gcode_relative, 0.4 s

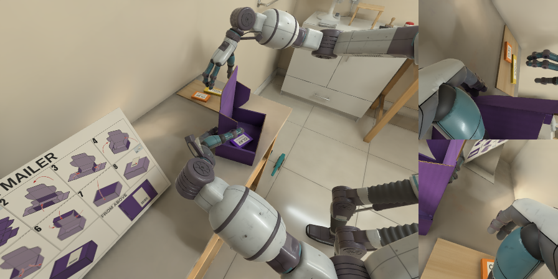R 817 -248 931, 5 -2 -100, 51 86 1, 104, tips 22 -4 153, 30 121 155, 6 120 154. L 719 43 910, -53 -85 1, -67 42 61, 119, tips 22 14 152, 30 -129 154, 6 -130 155. Base. Camera 640 544 1416, 18 -65 -74, -96 -29 2

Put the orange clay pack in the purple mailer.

T1 G91 G1 X24.2 Y-1.4 Z-2.3 A0.8 B0.0 C-16.7 S105.3
T1 M100 (thumb) -0.2 -1.0 0.0
